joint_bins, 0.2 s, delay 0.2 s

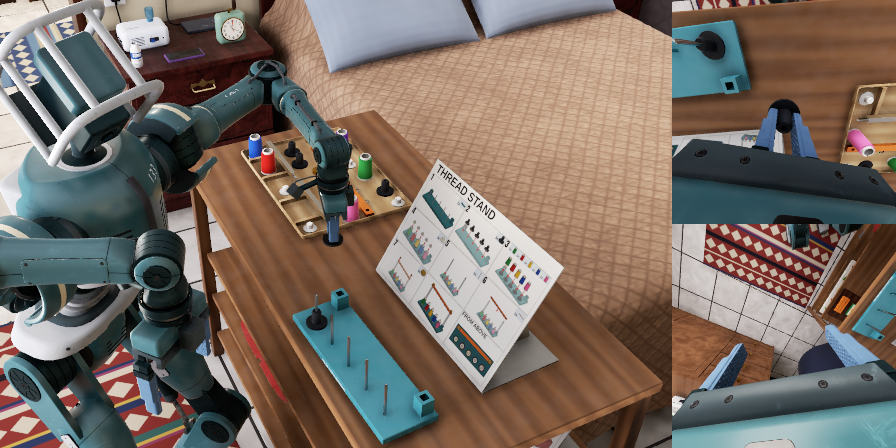R joints -21 137 33 99 -47 87 -149, 414 -290 369, 0 0 -100, 0 100 0, 110. L joints 108 86 -113 125 88 -86 73, 334 367 141, 0 1 -100, -57 82 1, 20. Torso joints 373. Base. Camera 953 -899 1220, -35 72 -60, 90 43 0

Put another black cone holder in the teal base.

128 128 128 128 128 128 128 255 121 93 137 119 137 135 152 1 128 128 128 128
